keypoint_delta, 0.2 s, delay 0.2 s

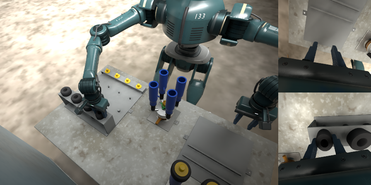R -226 681 434, 0 100 1, -91 0 41, 41. L 376 587 309, -1 100 -1, -86 0 51, 40. Base. Camera 1537, -4 77 64, 100 5 0

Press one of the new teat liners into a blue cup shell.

R500480500496501501504501497 L500500500 B500500500
